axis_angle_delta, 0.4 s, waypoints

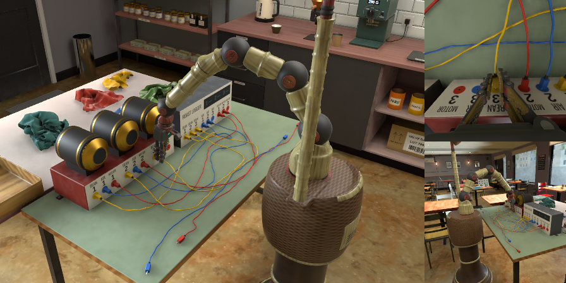R 686 189 68, 18 1 -98, -8 100 0, 13. Base. Camera -507 1333 1135, 53 -68 -51, -78 -62 1

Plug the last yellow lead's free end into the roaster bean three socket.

position: 1.7 0.2 0.5; rotation: 0.14 -0.99 0.00 2.0; gripper: 0.0
base: 0.0 0.0 0.0
